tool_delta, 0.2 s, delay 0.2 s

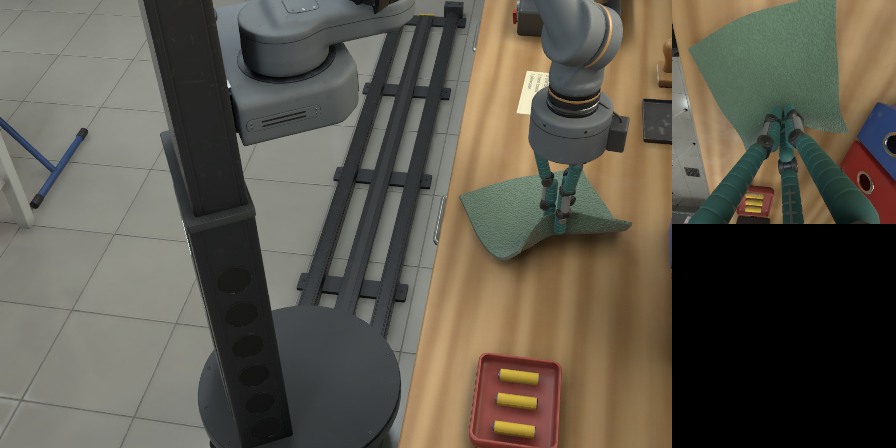R 249 881 932, 0 100 -1, 76 0 65, 6. Base. Camera 1813, -5 68 73, 100 7 0

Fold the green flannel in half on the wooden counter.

R492495494500500500494
